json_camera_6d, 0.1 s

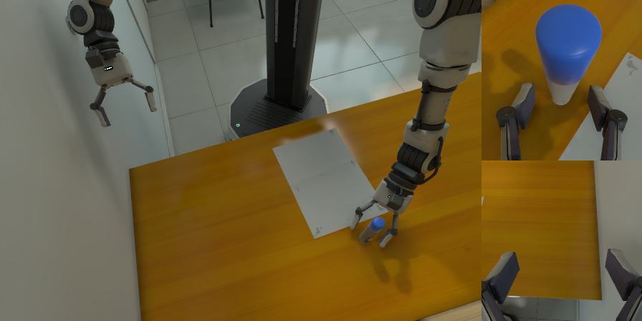R -244 -92 662, 30 93 19, -94 33 -10, 96. L 313 178 731, -38 87 32, -79 -48 37, 62. Camera 771, -9 -51 -85
{"right": {"position": [-0.244, -0.092, 0.662], "rotation": [0.153, 0.153, -0.976, -0.940, 0.327, -0.096], "gripper": 0.096}, "left": {"position": [0.313, 0.178, 0.731], "rotation": [-0.476, 0.112, -0.872, -0.794, -0.481, 0.372], "gripper": 0.062}}

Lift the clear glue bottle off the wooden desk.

{"right": {"position": [-0.244, -0.092, 0.663], "rotation": [0.154, 0.153, -0.976, -0.940, 0.328, -0.097], "gripper": 0.096}, "left": {"position": [0.313, 0.177, 0.730], "rotation": [-0.479, 0.107, -0.872, -0.793, -0.479, 0.377], "gripper": 0.022}}
